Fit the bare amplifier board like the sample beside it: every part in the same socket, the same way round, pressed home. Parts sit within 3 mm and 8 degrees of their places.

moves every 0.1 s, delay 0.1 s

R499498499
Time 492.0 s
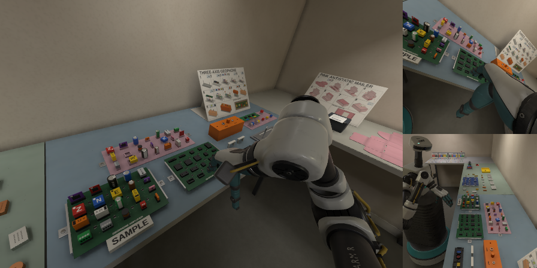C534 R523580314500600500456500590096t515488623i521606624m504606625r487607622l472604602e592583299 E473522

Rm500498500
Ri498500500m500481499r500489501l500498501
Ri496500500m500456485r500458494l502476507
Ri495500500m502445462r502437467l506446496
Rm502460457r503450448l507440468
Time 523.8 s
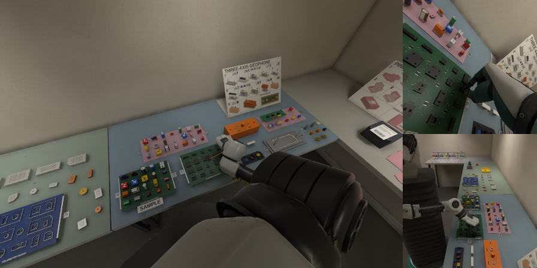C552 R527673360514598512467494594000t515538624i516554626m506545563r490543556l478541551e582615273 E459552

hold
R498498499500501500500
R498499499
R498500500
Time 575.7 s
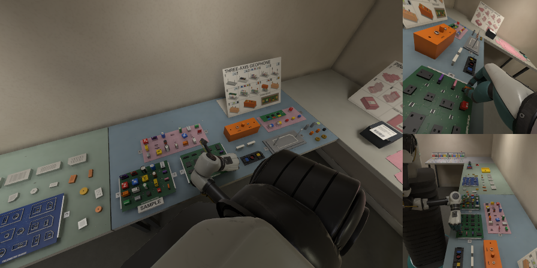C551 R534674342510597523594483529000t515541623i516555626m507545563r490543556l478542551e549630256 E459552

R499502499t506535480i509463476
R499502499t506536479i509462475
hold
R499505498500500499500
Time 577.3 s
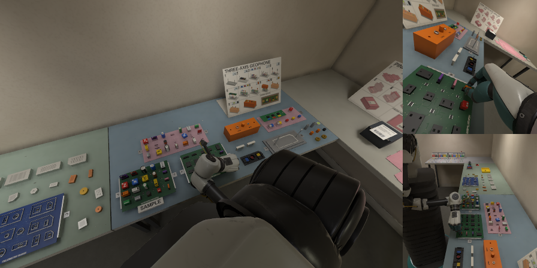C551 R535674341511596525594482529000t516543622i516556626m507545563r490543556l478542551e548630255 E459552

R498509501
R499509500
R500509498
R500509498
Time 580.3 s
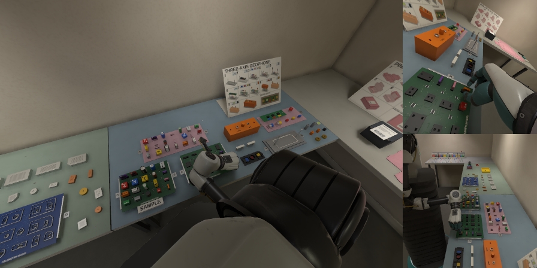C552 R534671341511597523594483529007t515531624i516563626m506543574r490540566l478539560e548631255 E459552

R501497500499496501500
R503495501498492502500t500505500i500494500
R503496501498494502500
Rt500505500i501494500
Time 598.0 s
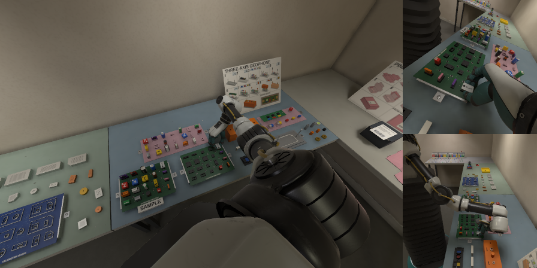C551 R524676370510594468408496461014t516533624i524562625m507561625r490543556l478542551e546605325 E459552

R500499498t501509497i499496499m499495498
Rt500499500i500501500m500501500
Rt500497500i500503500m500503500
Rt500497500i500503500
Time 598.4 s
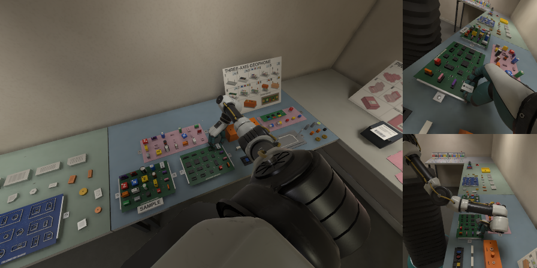C552 R523676369510594467408496462017t516531624i524564625m507563625r490543556l478542551e546605323 E459552

hold
R500497498i500500499m500501500
R499484498i500498500
R497469500502502500500t500497500i500501500m500503500r500499502l500500501
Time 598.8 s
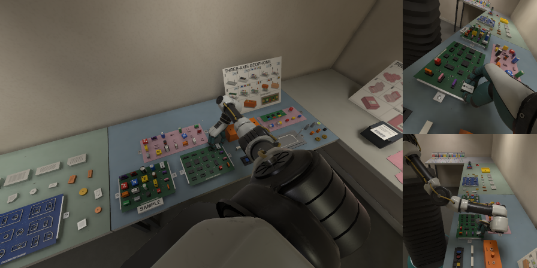C552 R523675369510594467408497462021t516529624i524565625m507565625r490543556l478542551e548605322 E459552

R488459505505508501500i500502500r500500504l501498503
R476458508508514503500t499497500i500503500m499503500r500499503l500499503
R462471509511519504500r500498506l501498505
R449487510514522504500r500499504l500500503
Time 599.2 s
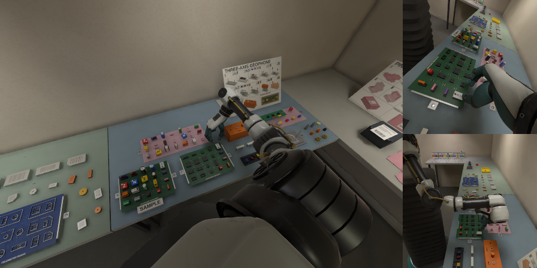C552 R516659372504597475403498475027t516526624i524567625m507568625r490542560l478540554e562603318 E459552

R442499508514522502500r500500504l500500503
R440505506513521501500r500500502l500500502
R439509504512520500500r500500502
R439510502512518500500l501500501
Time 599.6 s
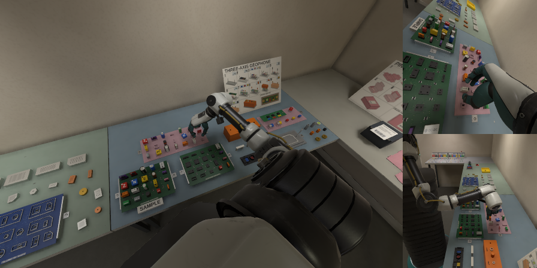C552 R491660376497600494400497506028t515526624i524568625m506568625r490541564l478540558e553615310 E459552

R438512500512517499500r500499501l501500501
R439513498511516498500
R442514497509514497500
R446514496508512497500
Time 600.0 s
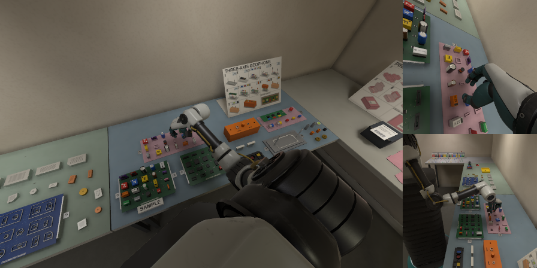C552 R466665377499600510405496530028t515525624i524568625m506568625r490540566l479539559e526625298 E459552

R459513496506509497500
R473513496505505498500
R487508498503502499500
hold
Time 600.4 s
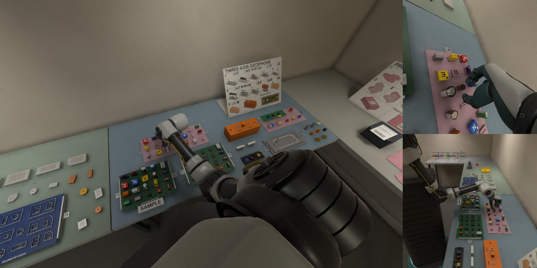C552 R451672377503598517409496540028t515526624i524568625m506568625r490540566l479539559e513625292 E459552

hold
hold
R499506498
R499512498500500499500
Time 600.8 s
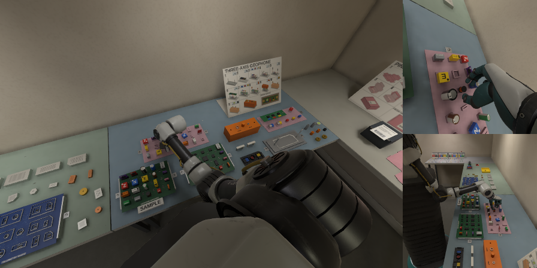C552 R451672377503598518409496541028t515525624i524568625m506568625r490540566l479539559e512625292 E459552

R500512498
R500507499
R500503499
hold
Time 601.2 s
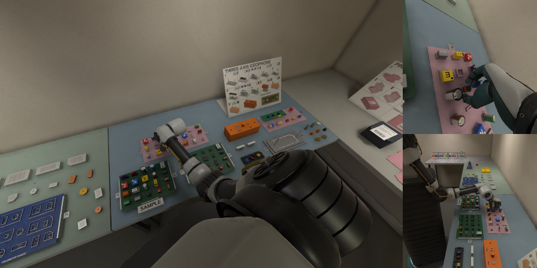C552 R451677377504598517409497541028t515525624i524568625m506568625r490540566l479539559e511625292 E459552

hold
Rt500504500i500497500m500496500
hold
Ri500496500m500496500
Rt499503500i499496500m500496500
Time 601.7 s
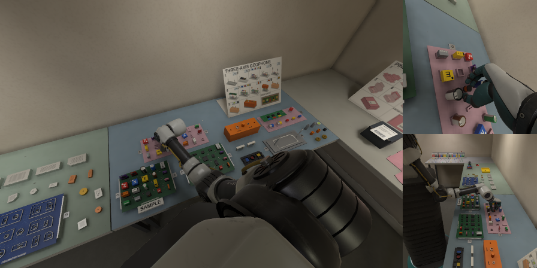C552 R451677377504598517409497541021t516529624i524565625m506565625r490540566l479539559e511625292 E459552

Rt499503500m500496500
Ri500496500m500496500
Rt500503500i500496500m500496500
Rt500503500i500496500m500496500
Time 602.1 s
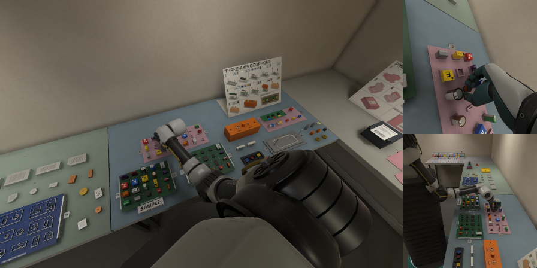C552 R451677377504598517409497541014t515532624i524561625m506560625r490540566l479539559e511625292 E459552

Rt500503500i500496500m500495500
Rt500499500i500496500m501500500
Rt500502499i500500499m500499499
Rt501507498i499499499m500497498r500501499l500500499
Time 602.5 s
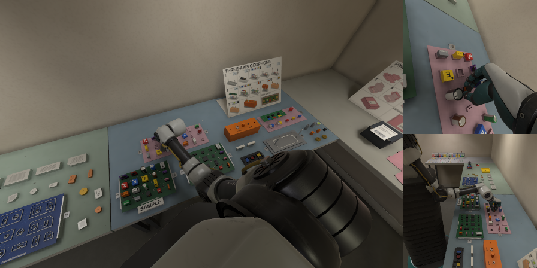C552 R451677377504598517409497541011t515532624i524557626m507558626r490540566l479539559e511625292 E459552

Rt501511497i499498499m499495498r500500497l500500497
Rt501507498m500496498
Rr500500497l501500497
Ri499496499r500500497
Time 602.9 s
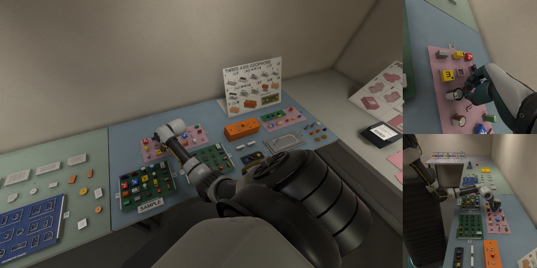C552 R451677377504598517409497541008t515535624i524558625m506558625r490540563l479540556e511625292 E459552

R500497499l501501498
R500493499r500500497l500501498
R500488499t500507499l500500498
R500483499t500507498r500501497l500500498
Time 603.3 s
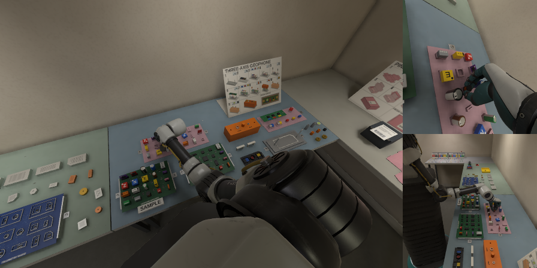C552 R451676377504598517409497541008t515534624i523558625m507558625r490540560l479540554e511625292 E459552

R500481499l500501498
R500483499t500508498
R500487499r500501499l500501499
hold
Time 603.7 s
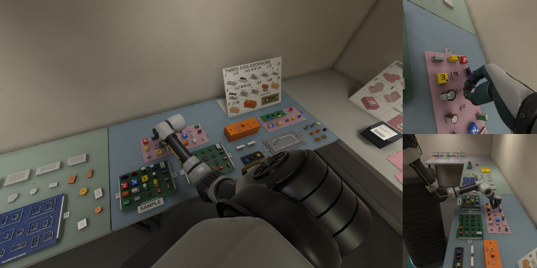C552 R451669377504598517409497541008t515535624i523558625m507558625r490541557l478541552e511625293 E459552

Ri500496498m499495498r499501499
Rt501508497r499501499
hold
R502497497500499500500t501510497i499495499m500494498r500501499
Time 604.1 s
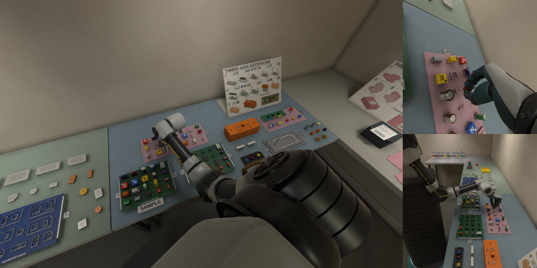C552 R451668377504598517409497541008t515535624i524558625m506558625r490542556l478542551e511625293 E459552

R514492489500491500500
R528488480500481500500
R541490472500472500500
R549494466500466500500
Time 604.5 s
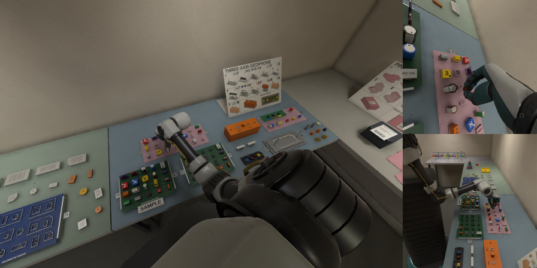C552 R459665371501598518403497523007t515535624i524557625m506557625r490543556l478542551e526627292 E459552

R552497464500463500500
R551498464499463501500
R551499464499463500500
R550500464499464500500
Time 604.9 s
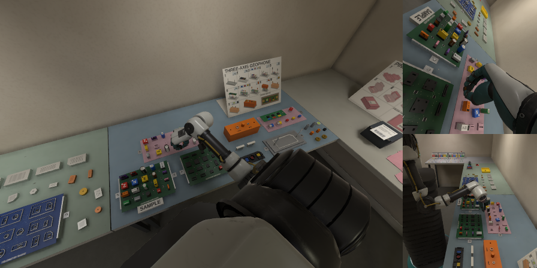C552 R480665357492598517405497470007t515535624i524557625m506557625r490543556l478542551e557622296 E459552

R550502464498463500500
R550503465499463500500
R548505467499465500500
R545508470499468499500
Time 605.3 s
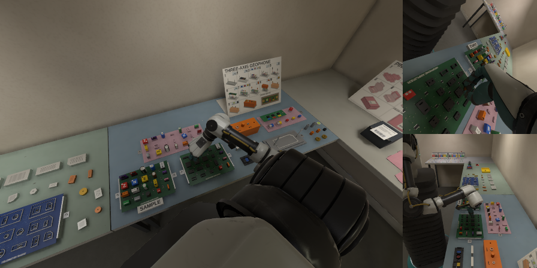C552 R501666341484598510434497425007t515535624i524557625m506557625r490543556l478542551e577608300 E459552

R532511478499477500500
R519512486499485500500
R508507493499493499500
R502502497
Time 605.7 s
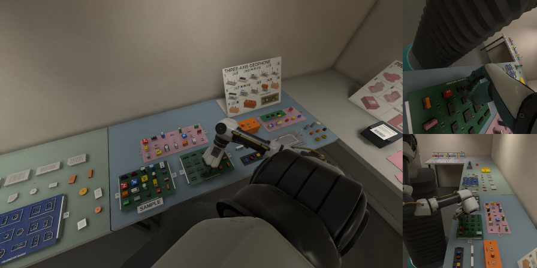C552 R513671333482598505459497409007t515535624i524557625m506557625r490543556l478542551e581606298 E459552

hold
hold
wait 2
R498499500
R498499501
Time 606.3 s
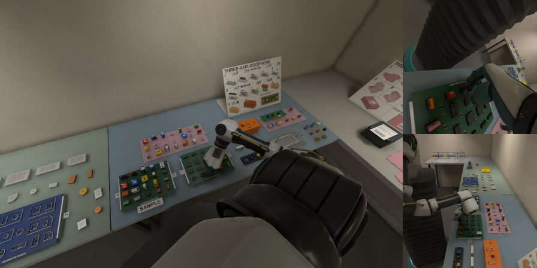C552 R514671333483598504460497409007t515535624i524557625m506557625r490543556l478542551e581606298 E459552

hold
R499499500
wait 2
R499500499
R499502499
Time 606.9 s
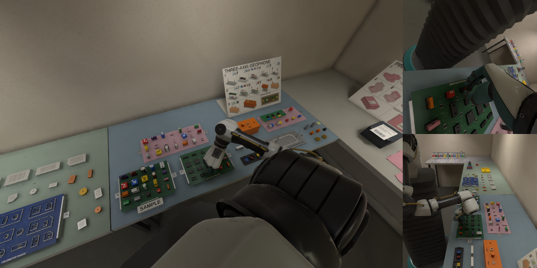C552 R514671333483598504460497409007t515535624i524557625m506557625r490543556l478542551e580607298 E459552

R499504499
R499505500
hold
hold
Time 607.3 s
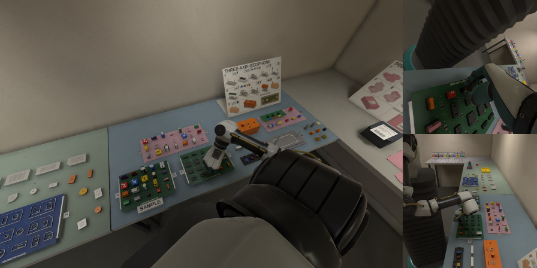C552 R514673333482598504460497409007t515535624i524557625m506557625r490543556l478542551e579608298 E459552

R499505500t502511496i499494497m499494497
R499508501t503518494i498491496m499491496
R499509501t503519493i498491496
R499510500500500500500i498490497
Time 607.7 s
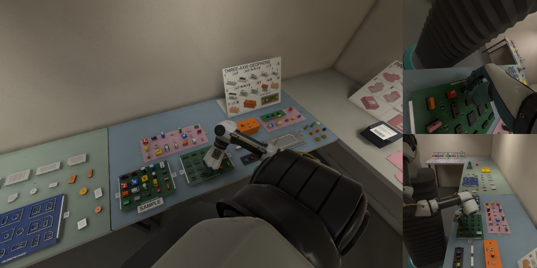C552 R514674334483598504460497408006t515536623i524557624m506556625r490543556l478542551e578609298 E459552

R499510501i498491497m500491496
R499511501
hold
hold
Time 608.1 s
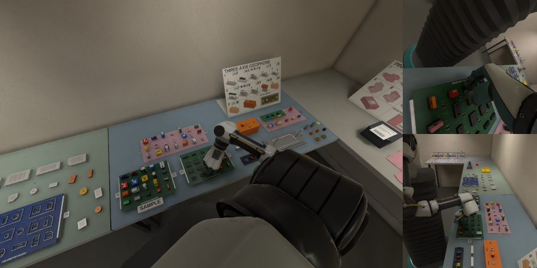C551 R513675334482598504460496408005t515536623i524557624m506556625r490543556l478542551e577610298 E459552

R499504500
R499500499t502514495i498493498m500493497
R498500499t501505499i499498500m500497499
Rt500499500i500501500m500501500
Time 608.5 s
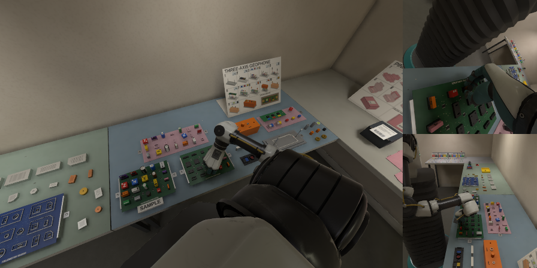C552 R514675333482598504460496408006t515536623i524557625m506556625r490543556l478542551e578610297 E459552

Rt500497500i500503500m500503500
Rt500496500i500505500m500505500
Rt500497500
hold
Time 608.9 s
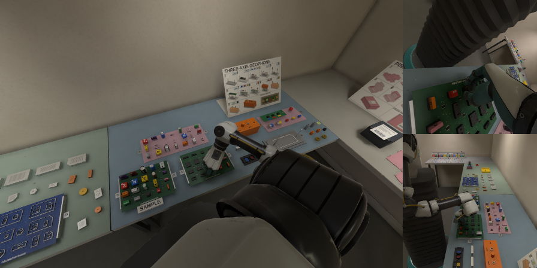C552 R513675333482598504460497408014t515532624i524561625m506560625r490543556l478542551e578610297 E459552

Rm500503500r500500501l500500501
R499496500t500499500i500501500m500503500r500500503l501498503
R499484500t500498500i500502500r500497505l501498505
R496471503500501500500t500493501i500507500m500506500r500498506l500499503
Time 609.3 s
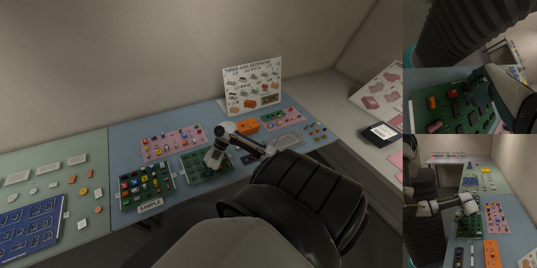C552 R513672333482598504460497408019t515530624i524563625m506564625r490541559l479540554e579608298 E459552

R487463511500510500500t500492501i500508500m500508500r500500504l500500502
R477465519500521500500r500500504l500500502
R473477521500532499500r500500502
R473489521501541499500r500500502l500500502
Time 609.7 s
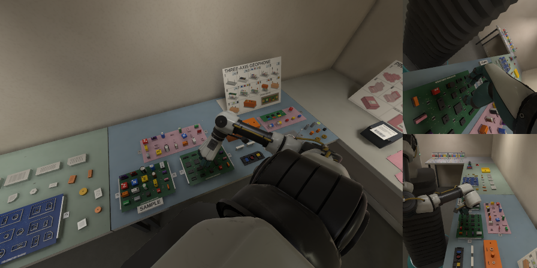C552 R505659340485599509435497424034t514523625i524571625m506572625r490540564l478540557e583599304 E459552

R476498517501545500500r500500502l500500502
R479501514501546500500
R482502513501545500500
R483502512501544500500
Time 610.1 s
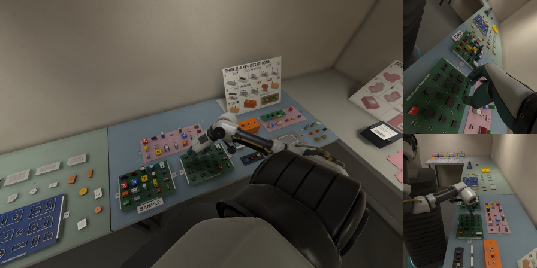C552 R497659348495599516402498481035t514522625i524571625m506572625r490540566l478540559e582606296 E459552

R484503511501543499500l501499501
R486504510501541498500
R489503508500533499500
R493502505500523499500
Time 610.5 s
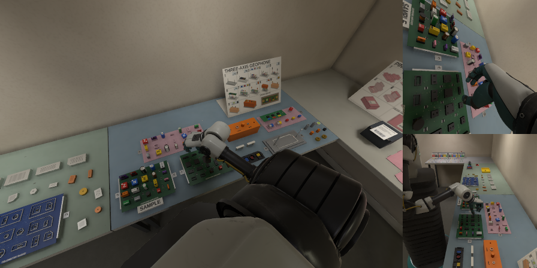C552 R492660353505599516407499538035t514522625i524571625m506572625r490540566l479539560e564624279 E459552

R497502502501512499500
R498500500501504499500
hold
hold
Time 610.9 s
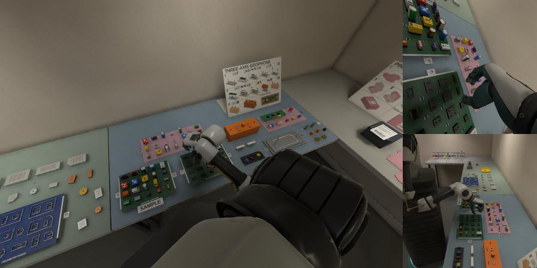C552 R491661353508598516412500548035t514522625i524571625m506572625r490540566l479539560e559627276 E459552

R499500499
R500500500
R502499501 B501502500
R503499501 B502504500
R504499501 B502506500
